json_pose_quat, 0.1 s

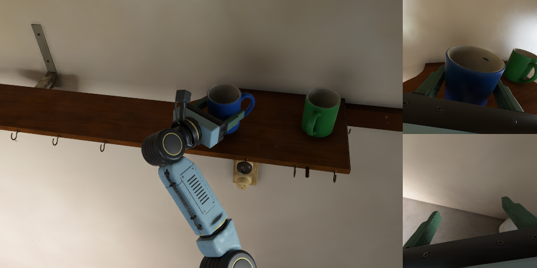R 444 -249 1263, 69 30 -66, 41 -91 1, 110. L 583 391 1815, 87 -46 -14, -47 -88 -3, 78. Camera -138 274 2421, 71 17 -69, 21 -98 -4
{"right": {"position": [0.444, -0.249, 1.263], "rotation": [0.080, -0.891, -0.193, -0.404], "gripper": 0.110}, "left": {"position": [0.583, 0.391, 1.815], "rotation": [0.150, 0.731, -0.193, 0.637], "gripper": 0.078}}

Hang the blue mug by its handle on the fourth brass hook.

{"left": {"position": [0.581, 0.392, 1.817], "rotation": [0.139, 0.731, -0.196, 0.638], "gripper": 0.068}}
